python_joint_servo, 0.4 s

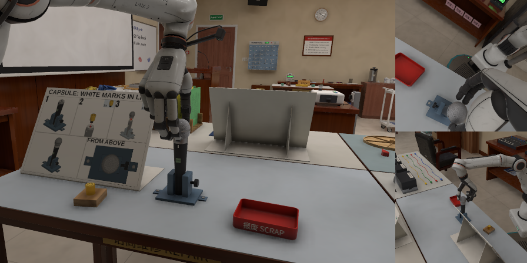R joints -4 22 70 -53 132 119, 611 3 201, 33 8 -94, -90 -26 -34, 58, tips 21 27 176, 34 106 178, 9 106 178, -14 57 93, -30 55 84. Torso joints 344. Camera 40 -477 364, 78 58 -23, 60 -80 3
arm.servo_j([-0.063, 0.385, 1.219, -0.919, 2.304, 2.083])
arm.gripper.move(0.058)
arm.move_thumb(0.021, 0.027, 0.176)
arm.move_index(0.034, 0.106, 0.178)
arm.move_middle(0.009, 0.106, 0.178)
arm.move_ring(-0.014, 0.057, 0.093)
arm.move_little(-0.030, 0.055, 0.084)
torso.move(0.344)

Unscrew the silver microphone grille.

arm.servo_j([-0.056, 0.397, 1.203, -0.905, 2.327, 2.155])
